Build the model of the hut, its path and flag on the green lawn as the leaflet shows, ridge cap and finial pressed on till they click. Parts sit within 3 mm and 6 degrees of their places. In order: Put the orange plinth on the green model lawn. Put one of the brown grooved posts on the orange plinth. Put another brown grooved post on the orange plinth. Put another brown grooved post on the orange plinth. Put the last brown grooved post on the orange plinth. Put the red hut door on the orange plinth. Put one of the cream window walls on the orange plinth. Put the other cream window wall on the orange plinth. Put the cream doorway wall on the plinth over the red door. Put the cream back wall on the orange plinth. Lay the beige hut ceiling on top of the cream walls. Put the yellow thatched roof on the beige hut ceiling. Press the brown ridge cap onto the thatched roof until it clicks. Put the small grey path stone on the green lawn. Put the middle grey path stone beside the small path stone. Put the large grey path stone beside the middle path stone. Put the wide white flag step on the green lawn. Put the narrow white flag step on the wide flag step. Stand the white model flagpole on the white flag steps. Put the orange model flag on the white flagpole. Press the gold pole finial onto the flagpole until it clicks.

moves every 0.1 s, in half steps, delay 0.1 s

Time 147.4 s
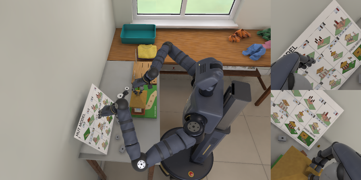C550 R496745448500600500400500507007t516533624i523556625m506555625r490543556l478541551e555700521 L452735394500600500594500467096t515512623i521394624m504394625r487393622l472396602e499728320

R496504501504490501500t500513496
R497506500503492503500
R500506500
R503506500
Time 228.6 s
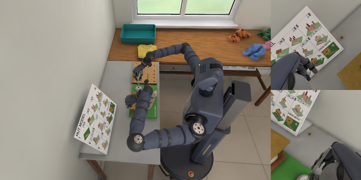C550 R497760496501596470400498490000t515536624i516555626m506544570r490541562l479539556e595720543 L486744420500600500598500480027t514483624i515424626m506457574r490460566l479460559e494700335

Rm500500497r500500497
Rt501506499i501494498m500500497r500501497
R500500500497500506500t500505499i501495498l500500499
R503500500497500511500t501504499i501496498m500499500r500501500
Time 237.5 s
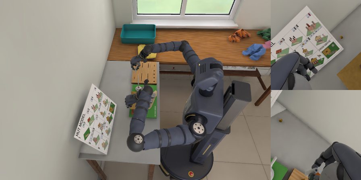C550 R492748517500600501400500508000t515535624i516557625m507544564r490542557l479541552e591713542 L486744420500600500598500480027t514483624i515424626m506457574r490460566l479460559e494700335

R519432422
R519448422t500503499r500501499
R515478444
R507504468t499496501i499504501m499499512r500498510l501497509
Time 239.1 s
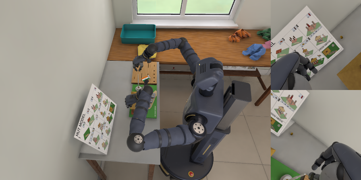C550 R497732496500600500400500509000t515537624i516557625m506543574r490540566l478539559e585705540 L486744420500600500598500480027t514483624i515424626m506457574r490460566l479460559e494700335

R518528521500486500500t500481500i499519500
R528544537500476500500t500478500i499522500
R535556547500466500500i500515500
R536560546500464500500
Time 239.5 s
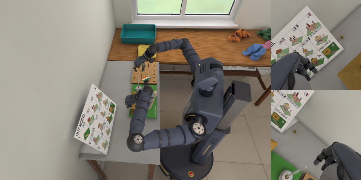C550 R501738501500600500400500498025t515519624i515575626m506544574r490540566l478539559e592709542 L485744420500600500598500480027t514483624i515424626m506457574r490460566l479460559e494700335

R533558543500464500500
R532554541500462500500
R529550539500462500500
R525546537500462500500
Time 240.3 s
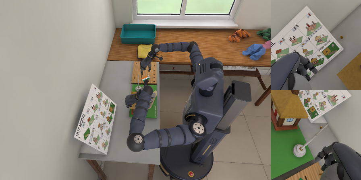C550 R514761518500600500417500444037t515511624i515582625m506544574r490540566l478539559e610719544 L486744420500600500598500480027t514483624i515424626m506457574r490460566l479460559e494700335

R517532523500462500500
R512528521500462500500
R512526521500464500500e483504500
R513526519501464499500e480498500
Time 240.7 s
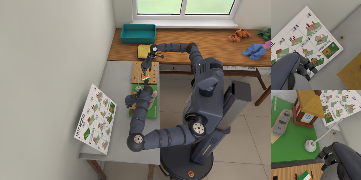C550 R517768523500600500437499423037t515511624i515582625m506544574r490540566l478539559e609721544 L486744420500600500598500480027t514483624i515424626m506457574r490460566l479460559e494700335

R511522517501462499500e476504498
R508520514500462500500
R508520514500462500500
R507520513500462500500
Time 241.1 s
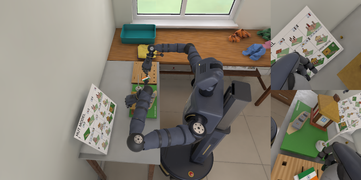C550 R520773527500600500461500408037t515511624i515582625m506544574r490540566l478539559e604722544 L486744420500600500598500480027t514483624i515424626m506457574r490460566l479460559e494700335

R506516511500464500500
R507516510501464499500
R506516509501462499500
R504514507500462500500
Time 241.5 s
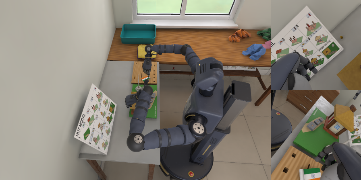C550 R521777530500600500489500401037t515511624i515582625m506544574r490540566l478539559e597724543 L486744420500600500598500480027t514483624i515424626m506457574r490460566l479460559e494700335

R503512506500464500500
R503510506501464499500
R501510504501462499500e466496491
R500508503500464500500
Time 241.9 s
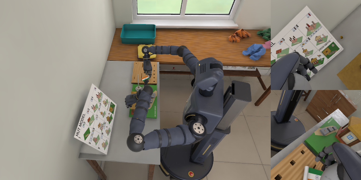C550 R522780531500600500518500402037t515511624i515582625m506544574r490540566l478539559e590726542 L486744420500600500598500480027t514483624i515424626m506457574r490460566l479460559e494700335

R501508501500468500500
R501512501500476500500
R501514501500486500500
hold
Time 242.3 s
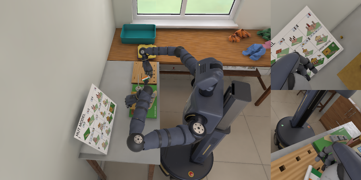C550 R522782532500600500541500409037t515511624i515582625m506544574r490540566l478539559e584726540 L485744420500600500598500480027t514483624i515424626m506457574r490460566l479460559e494700335

R500502500
hold
hold
R500504500
R499506499503500500500
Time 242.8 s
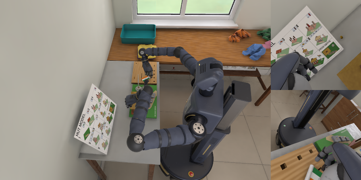C550 R522783532500600500543500410037t515511624i515582625m506544574r490540566l478539559e584726540 L486744420500600500598500480027t514483624i515424626m506457574r490460566l479460559e494700335

R499510499
R500514500
R500516500
R500514500
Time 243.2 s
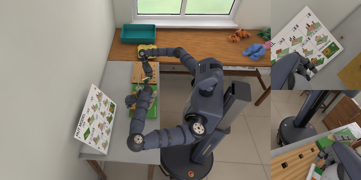C550 R522786532500600501543501410037t515511624i515582625m506544574r490540566l478539559e583727539 L485744420500600500598500480027t514483624i515424626m506457574r490460566l479460559e494700335

R500512500
R500508500
R500504497
hold
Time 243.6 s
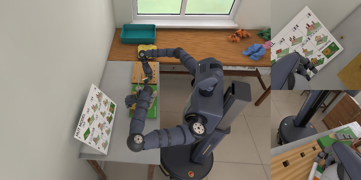C550 R522788532500600501543501410037t515511624i515582625m506544574r490540566l478539559e583728539 L486744420500600500598500480027t514483624i515424626m506457574r490460566l479460559e494700335

R500502500
Rt500505500i500496500
Rt500506500i500495500
hold
Rt500504500i500495500
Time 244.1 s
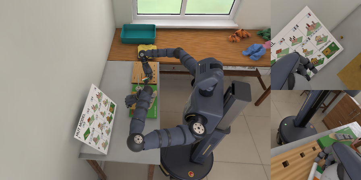C550 R522788532500600501543500410031t515515624i515580625m506544574r490540566l478539559e583728539 L486744420500600500598500480027t514483624i515424626m506457574r490460566l479460559e494700335

Rt500504500i500495500
Ri500495500
Rt500503500i500495500
Rt500504500i500495500
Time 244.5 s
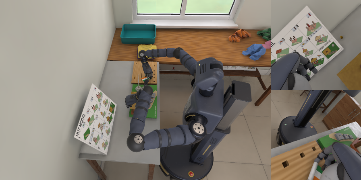C550 R522788532500600500543500410026t515519624i515577626m506544574r490540566l478539559e583728539 L486744420500600500598500480027t514483624i515424626m506457574r490460566l479460559e494700335

Rt499500500i500498500
Rt500504499i501494499m500500499r500500499l501500499
Rt500507498i501490498m500500497r500500497l501500497
Rt501508499
Rt501508499m500500497r500500497
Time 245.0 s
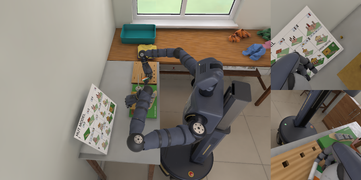C550 R522788532500600500543500410024t515520624i515575625m506544572r490540564l479539557e583728539 L486744420500600500598500480027t514483624i515424626m506457574r490460566l479460559e494700335

Rm500500497r500500497l501500498
Rm500500497l501501498
R500500500m500500497r500500497l500501498
R500494500500502500500m500500497r500500497l500500498
R500486500500506500500
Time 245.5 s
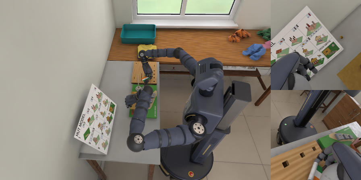C550 R522788532500600501543500410024t515520624i515574625m506544568r490540561l479540555e583728539 L486744420500600500598500480027t514483624i515424626m506457574r490460566l479460559e494700335

R501486499500516500500m500500497r500501498l500501498
R503490500500526500500
R504494499500532500500
R507494496500534500500m500501498r499501499l500501499
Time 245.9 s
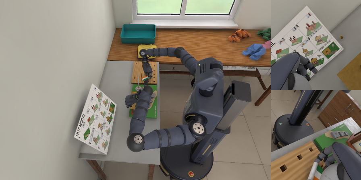C550 R522786532501600501529501404024t515520624i515574625m506544565r491541558l479541552e588728541 L486744420500600500598500480027t514483624i515424626m506457574r490460566l479460559e494700335

R509494494499536501500
R510494496499536501500e544490510
R510494496500536500500r500501499l500500499e542490509
R511496494500536500500e547492508
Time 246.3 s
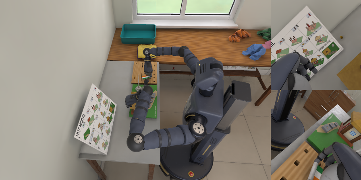C550 R524785531500600500505500400025t515520624i515574625m506545563r490541557l478542551e595727543 L486744420500600500598500480027t514483624i515424626m506457574r490460566l479460559e494700335

R513496493500536500500e551492506
R513496493500536500500e549492505
R513496493499536501500e551490503
R514496495499536501500
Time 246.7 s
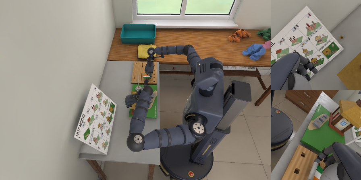C550 R527784529501600501477501403025t515520624i515574625m506545563r490542556l478542551e605725544 L486744420500600500598500480027t514483624i515424626m506457574r490460566l479460559e494700335

R514496495500536500500
R516496493500536500500
R516496493500536500500
R514498495501536501500
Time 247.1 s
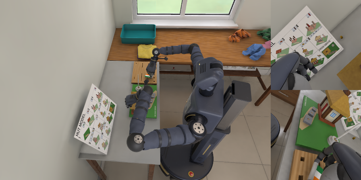C550 R530783528501600500451500413025t515520624i515574625m506545563r490542556l478542551e615723544 L485744420500600500598500480027t514483624i515424626m506457574r490460566l479460559e494700335

R516498493500536500500
R516498493500536500500
R514498495500534500500
R513500496500534500500
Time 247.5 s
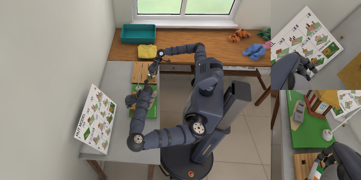C550 R533782526501600500427501432025t515520624i515574625m506545563r490542556l478542551e627720543 L486744420500600500598500480027t514483624i515424626m506457574r490460566l479460559e494700335

R513500496500536500500
R513500496500536500500
R511502494500536500500
R510502496500536500500
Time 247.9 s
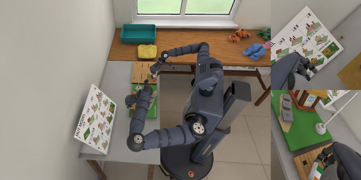C550 R536783526501600500413501452024t515520624i515574625m506545563r490542556l478542551e633718541 L486744420500600500598500480027t514483624i515424626m506457574r490460566l479460559e494700335

R510502496501536501500
R509502497501536501500
R509504497500536500500
R506506497500536500500
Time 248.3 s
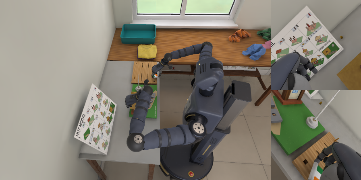C550 R538783525500600500403501477024t515520624i515574625m506545563r490542556l478542551e638716540 L486744420500600500598500480027t514483624i515424626m506457574r490460566l479460559e494700335

R504506499500534500500
R503506500500530500500
R501510499500522500500
R501514499500512500500
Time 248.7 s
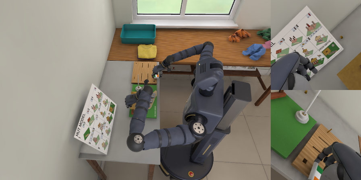C550 R539784525500600500400500503024t515520624i515574625m506545563r490542556l478542551e639716539 L486744420500600500598500480027t514483624i515424626m506457574r490460566l479460559e494700335

hold
R500502500
hold
hold
R500502500508500500500
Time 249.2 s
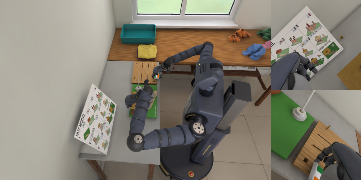C550 R539786524500600500400500508024t515520624i515574625m506545563r490542556l478542551e639716539 L486744420500600500598500480027t514483624i515424626m506457574r490460566l479460559e494700335

R500506497517500500500
R500506497521498502500
R500506497518498502500
R500506497510500502500
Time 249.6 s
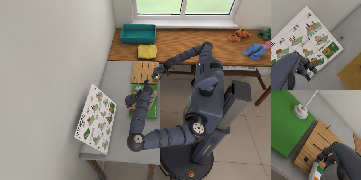C550 R539787525500599511400499507024t515520624i515574625m506545563r490542556l478542551e638717540 L486744420500600500598500480027t514483624i515424626m506457574r490460566l479460559e494700335

R500508500t500507499i500494500r500501500
R500506500t500502500i500498500
Rt500499500i500501500r500499500
Rt500498500i500502500r500499500
